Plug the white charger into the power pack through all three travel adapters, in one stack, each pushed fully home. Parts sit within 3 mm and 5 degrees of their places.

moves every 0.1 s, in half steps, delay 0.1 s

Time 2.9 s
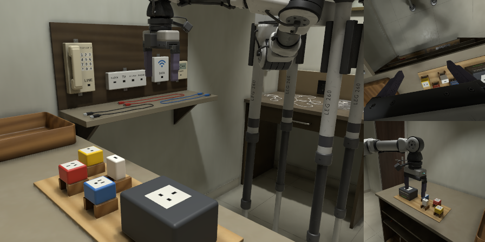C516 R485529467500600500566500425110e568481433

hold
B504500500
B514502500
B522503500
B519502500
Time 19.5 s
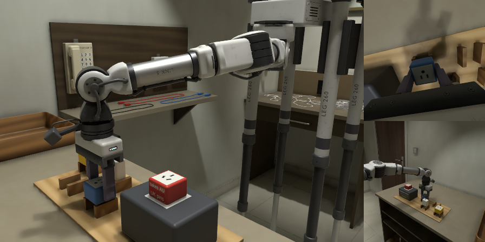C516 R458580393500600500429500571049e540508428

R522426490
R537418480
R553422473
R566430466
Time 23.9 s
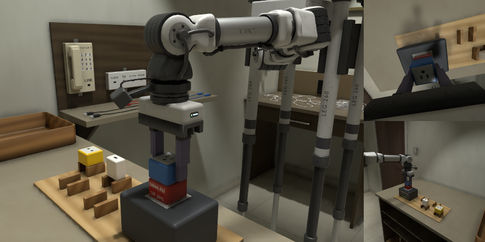C516 R495558370500600500429500570049e569497423

R502494501
R502492501
hold
hold
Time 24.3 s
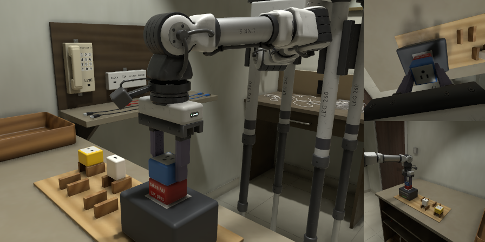C516 R495558370499600500429500570049e569496423

R500492500502500501521
hold
hold
hold
hold
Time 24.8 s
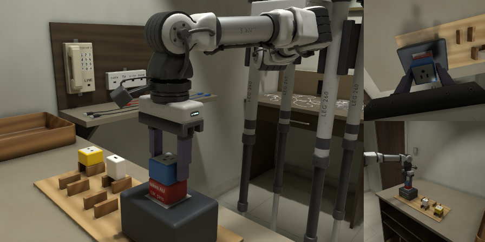C516 R495557370499600500429499570063e569496423

hold
hold
hold
R500488500
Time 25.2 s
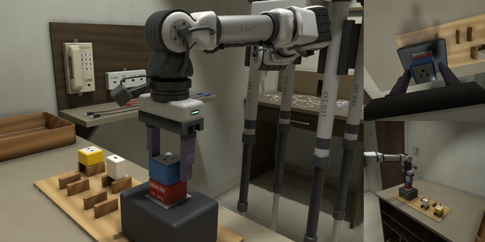C516 R495557370499600501429499570070e569496423

R499472502
R496452507500498500500
R490440513500494500500
R475448527500480500500
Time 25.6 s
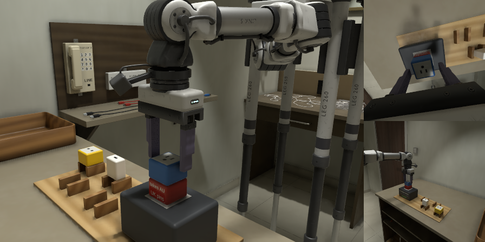C516 R495551371499600501428499570070e569493424

R461464544501462498500
R443482567501450498500
R430496582498444499500
R422510591498440499500
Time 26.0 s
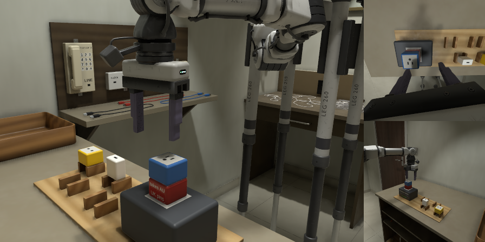C516 R487543380499600501413499550070e565487426

R419518592501440498500
R420524590501440498500
R420528590500440500500
R422532591500440500500
